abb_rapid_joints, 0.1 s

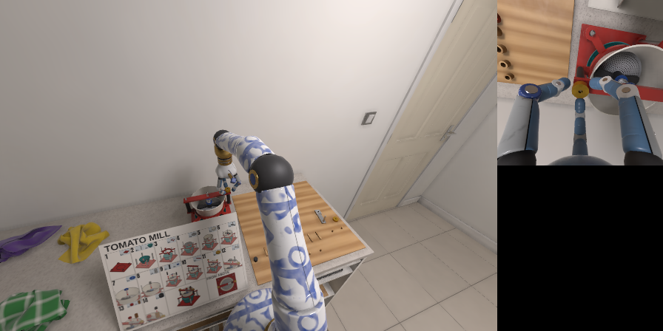R joints 4 35 15 71 -9 74 -57, 600 50 1092, 0 1 -100, 37 93 1, 35, tips 0 -26 147, 22 12 146, -22 13 146. Torso joints 579. Base. Camera 24 125 1621, 78 -24 -57, -30 -96 0
MoveAbsJ [4.2,35.2,15.2,71.3,-8.8,74.5,-57.4], vmax, fine, tool0;
g_MoveTo 34.9;
Set_thumb [0.0,-25.8,146.6];
Set_index [22.0,12.5,146.5];
Set_middle [-22.0,12.5,146.5];
Set_torso [579.4];
Set_base [0.0,0.0,0.0];

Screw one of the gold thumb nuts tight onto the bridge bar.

MoveAbsJ [7.7,36.1,21.4,71.1,-12.5,75.1,-85.0], vmax, fine, tool0;
g_MoveTo 35.1;
Set_thumb [0.0,-25.3,146.8];
Set_index [21.6,12.1,146.4];
Set_middle [-22.0,12.6,146.6];
Set_base [0.0,0.1,0.0];
